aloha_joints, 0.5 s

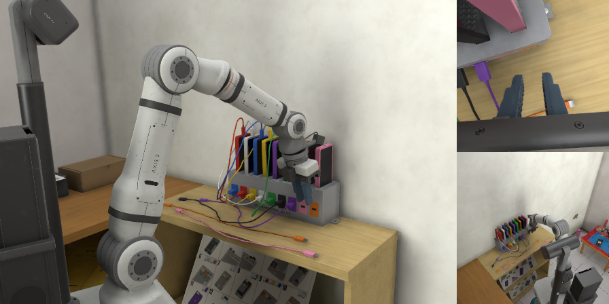R joints -8 13 109 2 43 -2, 573 76 90, 26 6 -96, 16 -99 -1, 22. Torso joints 316. Camera -184 -921 532, 45 86 -24, 88 -47 -4
[-0.139, 0.220, 1.906, 0.028, 0.743, -0.035, 0.20, 0.316]

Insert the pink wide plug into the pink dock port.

[-0.136, 0.194, 1.955, -0.126, 0.735, 0.465, 0.20, 0.316]
